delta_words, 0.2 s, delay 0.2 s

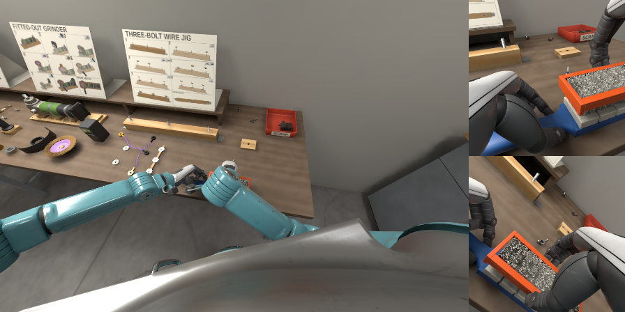R -23 516 253, 0 100 0, 19 0 98, 51, tips 16 15 124, 22 81 125, 5 82 125. L -121 570 275, 61 79 -10, -18 1 -98, 11, tips 17 -27 124, 16 -63 125, 7 -45 62. Base. Head -13 54. Camera 583, 0 81 58, 100 0 0

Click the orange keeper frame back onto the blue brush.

R left 2 down 21 near 1 tipaway 2 tipright 2 close 15t504543485i499470493m500481495 L left 1 down 9 near 1 tipleft 1 close 11t502460481i507538479m500500500 B500500500
